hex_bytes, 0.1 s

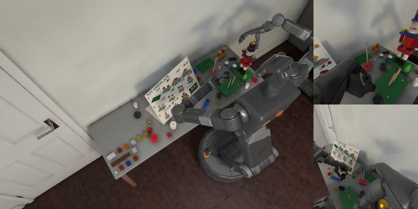R 522 1270 1075, -24 86 -44, -88 0 48, 96, tips 15 -12 123, 21 106 124, 4 106 125, -13 107 122, -28 104 102. L 331 1502 946, 49 86 14, 27 -1 -96, 14, tips 15 -26 124, 15 -66 125, 6 -45 63, -11 -43 56, -22 -41 51. Base. Camera 1684, -7 89 45, 100 8 0

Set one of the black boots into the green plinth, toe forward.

8008008008008008000008008008008008008008008008008008008008008008009127E98657C97E5885FFF800800800800800800800800800800800800800800800800800800
